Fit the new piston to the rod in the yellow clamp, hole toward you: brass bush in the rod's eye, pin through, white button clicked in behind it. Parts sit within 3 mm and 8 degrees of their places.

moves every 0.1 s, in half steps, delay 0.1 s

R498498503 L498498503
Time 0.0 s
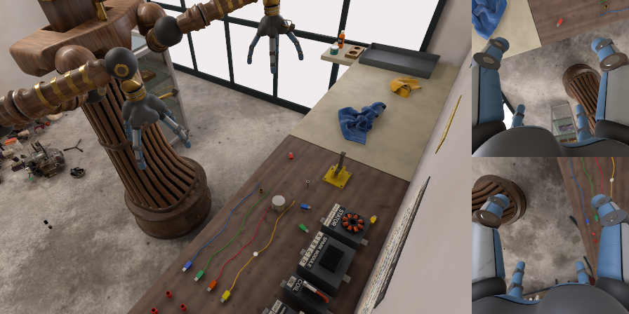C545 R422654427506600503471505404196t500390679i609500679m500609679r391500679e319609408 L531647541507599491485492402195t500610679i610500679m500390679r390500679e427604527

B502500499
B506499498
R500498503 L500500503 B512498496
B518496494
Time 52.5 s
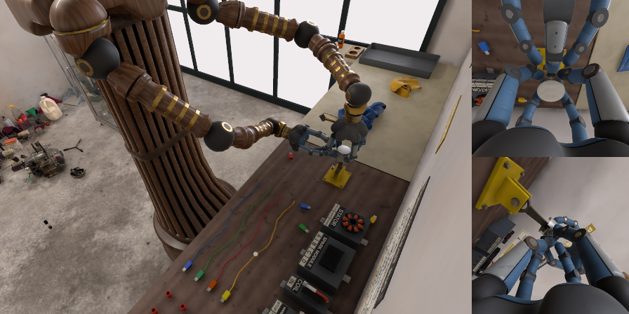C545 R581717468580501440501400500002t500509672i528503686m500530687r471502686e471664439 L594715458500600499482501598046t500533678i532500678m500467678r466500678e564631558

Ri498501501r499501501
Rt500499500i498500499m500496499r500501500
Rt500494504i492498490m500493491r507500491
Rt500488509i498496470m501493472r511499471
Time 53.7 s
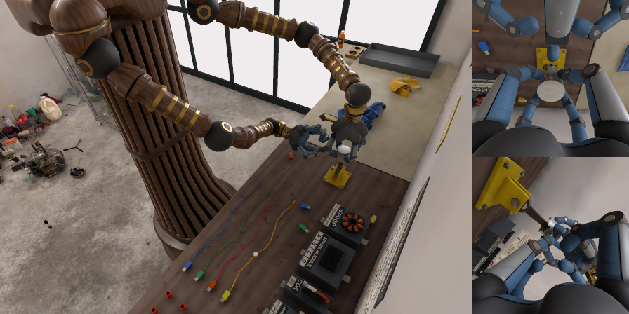C545 R581717468580501440501400500015t500500679i534500632m500534633r466500633e470664439 L594715458500600499482501598046t500533678i532500678m500467678r466500678e564631558

R511498488
R512498487 Lt499487494i484502493m501518492
R512498487
R514496488
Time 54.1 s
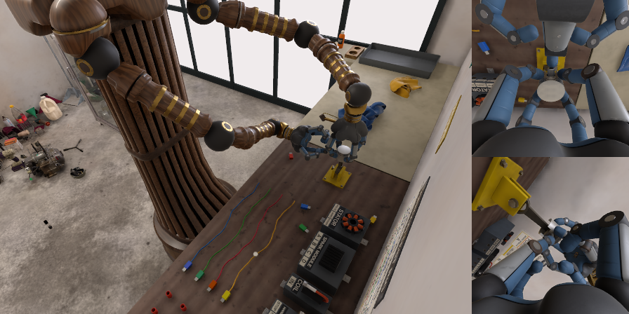C545 R584717466580501439500400500015t500500679i534500632m500534632r466500632e471664439 L594715458500600499482501598046t500533678i532500678m500467678r466500678e564631558

R514496488
R512498487
R512498487
R514498488
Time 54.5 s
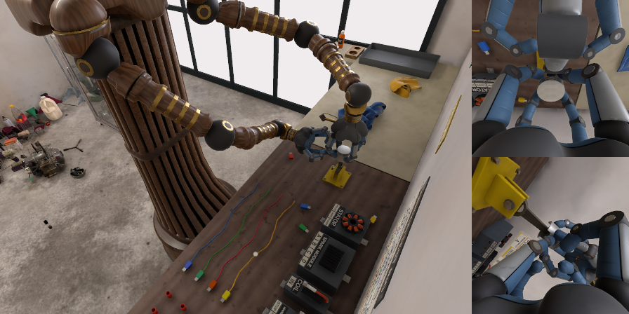C545 R587717464580500439500400500014t500501678i534500632m500535632r466500632e471663439 L594715458500600499482501598046t500533678i532501678m500467678r466500678e564631558

R514496488
R513494485e511490508
R513494485t500492505 Lt499487494i484500493m499518492r520502491
R513492485
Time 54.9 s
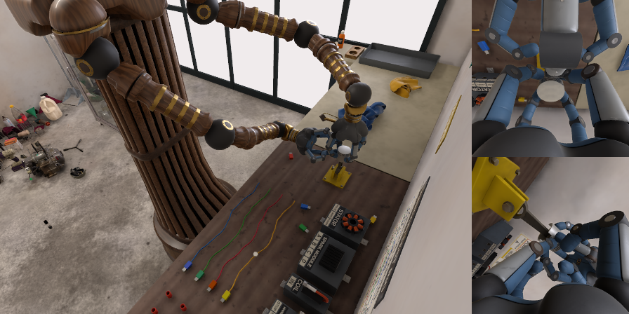C545 R589718463580501440501400500008t500507674i534500632m500535632r466500632e472663440 L594715458501600499483501598046t500533678i532501678m500467678r466499678e564631558

Rt500489507
Rt500487507
Rt500484508
R509492487t500483509
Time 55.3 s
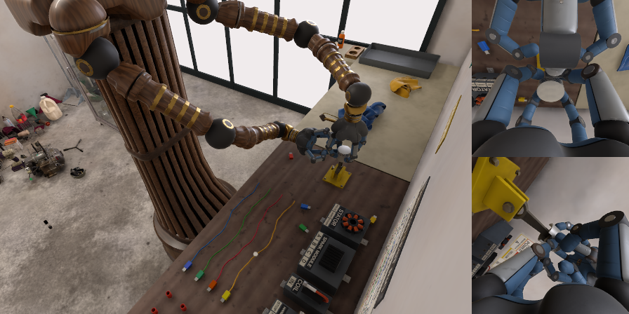C545 R589718463580501440500400500007t500508674i534500632m500535632r466500632e472662440 L594715458501600499483501598046t500533677i532500678m500467678r466499678e564631558

R502492494
R490494500t500483509
R475496511t500486507
R453498513502500504500t500488505
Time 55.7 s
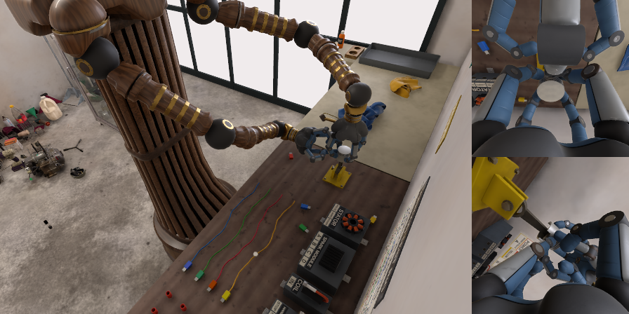C545 R588717463580500439500400500014t500501679i534500632m500535632r466500632e472663439 L594715458500600499483501598046t500533678i532500678m500467678r466500678e564631558

R434496499506498512500t500491504e483504441
R424492479510498517500t500504498e474500412
R416492462514498522500t500509495e463500397
R412494454516496526500t500509495e454496393
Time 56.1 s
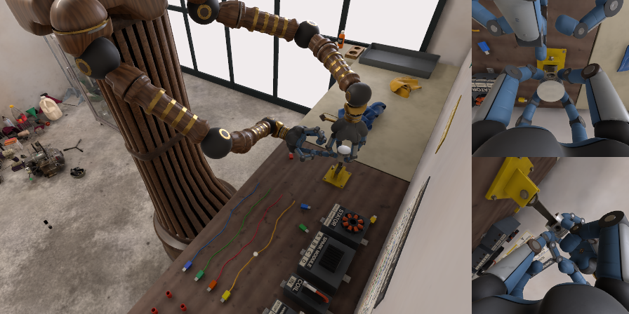C545 R575717463580510441509400495025t500490684i534500632m500535632r466500632e468664427 L594715458500600499483501598046t500533678i532500678m500467678r466500678e564631558

R409492449516496529500e448492394
R407492448516498529500e442490399
R407492448516498529500t500501500e437490406
R407494448515498531500e434486410
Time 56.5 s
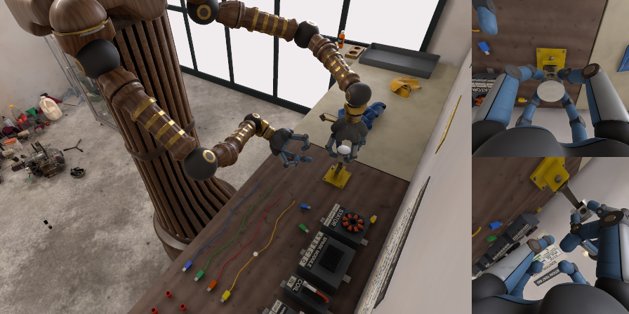C545 R556717453577534447530406484016t500499679i534500632m500535632r466500632e456662402 L594715458500600499482501598046t500533678i532500678m500467678r466500678e564631558

R405494447517498532500e432482414 Lt499487494i485499493
R405494447518498530500e430478420
R409494449516498529500e429476424
R421494455515498528500e437474437
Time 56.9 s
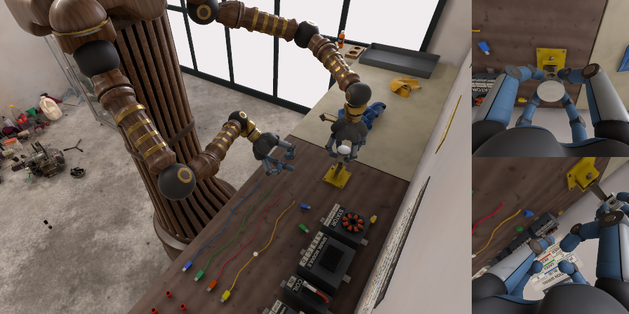C545 R535717442569557455551418474015t500500679i534500632m500535632r466500632e440658383 L594715458500600499482501598046t500533678i532500678m500467678r466500678e564631558

R442496468510498520500
R462496480506500512500
R481498492503500507500
hold
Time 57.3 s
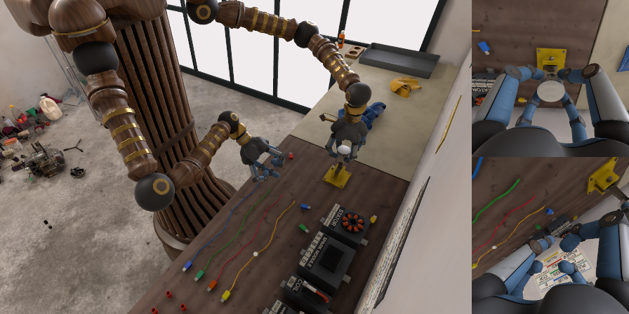C545 R522716435560570462562429468015t500500679i534500632m500535632r466500632e429654373 L594715458500600499482501598046t500533678i532500678m500467678r466500678e564631558

hold
hold
Rt500497501i501500503m500500502r499500503
Rt500475509i514500524m500508520r486500524
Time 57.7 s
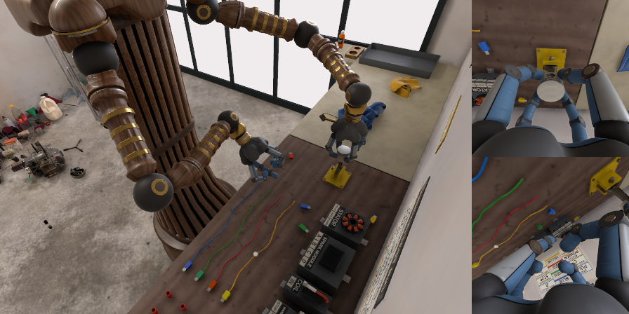C545 R522716435559571462563429468015t500500679i534500632m500535632r466500632e429654372 L594715458500600499482501598046t500533678i532500678m500467678r466500678e564631558

Rt500437512i552500543m500533542r448500544
Rt500413503i595500526m500562542r405500527
Rt500421490i590500500m500559523r410500500
Ri553500486r448500486
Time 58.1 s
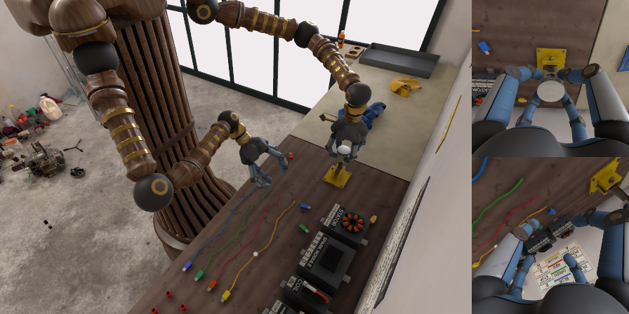C545 R522716435559571462563429468111t500437691i587500676m500568675r412500677e429654372 L594715458500600499482501598046t500533678i532500678m500467678r466500678e564631558

Ri519500489m500518498r481500489
Rt500494498i508500494r492500494
Rt500497499i506500495r494500495
Rt500499500
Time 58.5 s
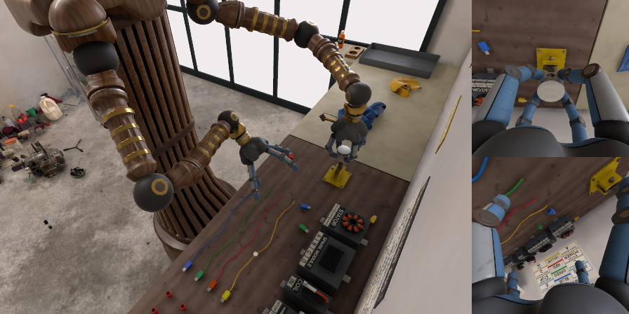C545 R522716435559571462563429468196t500391679i642500661m500608679r358500661e429654372 L594715458500600499482501598046t500533678i532500678m500467678r466500678e564631558

R496500495502500501500t500510500m500496500
R493502485504500505500t500514500m500490500 Lt499487494i485501493
R487504471506498509500m500489500
R481506452508498516500t500507500m500489500e465468463
